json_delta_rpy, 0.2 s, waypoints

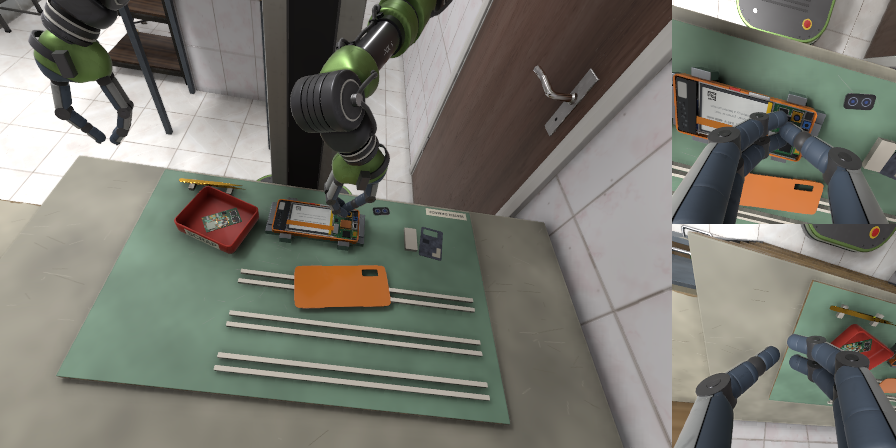R 383 -302 980, 24 8 -97, -32 95 0, 8, tips 0 -13 145, 12 12 147, -12 12 147. L 417 116 903, -1 -6 -100, -14 99 -6, 0, tips 0 4 144, 12 -5 146, -12 -3 146. Base. Camera 797 59 1388, -57 7 -82, -6 99 13

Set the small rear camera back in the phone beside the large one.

{"right": {"position": {"x": -0.1, "y": 0.2, "z": 0.1}, "thumb": {"thumb_x": 0.0, "thumb_y": -0.4, "thumb_z": -0.1}, "index": {"index_x": 0.0, "index_y": 0.4, "index_z": 0.3}, "middle": {"middle_x": 0.0, "middle_y": 0.3, "middle_z": -0.1}}, "left": {"position": {"x": 0.0, "y": -2.1, "z": -2.6}, "rotation": {"roll": -0.3, "pitch": -0.1, "yaw": -0.1}, "thumb": {"thumb_x": 0.0, "thumb_y": -7.9, "thumb_z": -3.6}, "index": {"index_x": 0.0, "index_y": 7.2, "index_z": -3.5}, "middle": {"middle_x": 0.0, "middle_y": 5.3, "middle_z": -2.1}}}
